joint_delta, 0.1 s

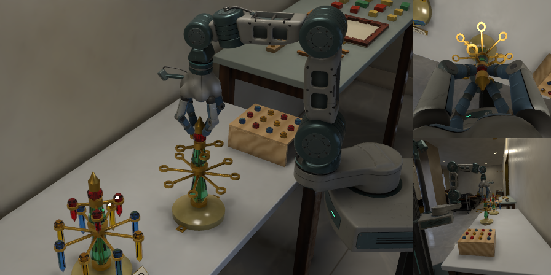R joints -14 35 -3 108 0 74 128, 511 -70 291, 0 0 -100, -85 -52 0, 34, tips 0 -27 157, 26 0 157, 0 26 157, -27 0 158. Torso joints 579. Base. Camera 561 1347 1142, -4 -85 -53, -100 4 2

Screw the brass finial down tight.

R535449488513498499248501t500500500i500500500m500500500r500500500
